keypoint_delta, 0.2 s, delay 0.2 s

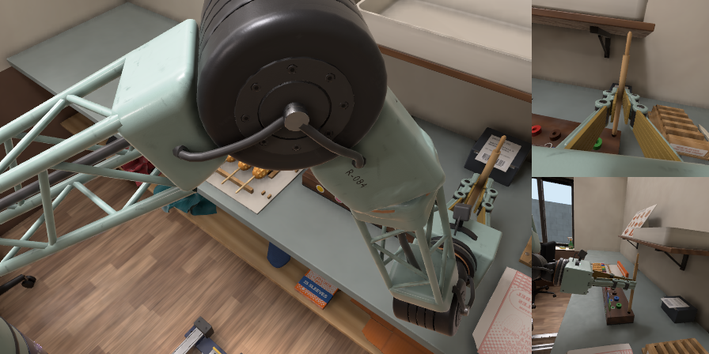R 395 654 544, 56 21 80, 82 0 -57, 12. Camera 1622, -5 74 67, 100 7 0

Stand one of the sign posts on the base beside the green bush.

R500508501510501492489501506
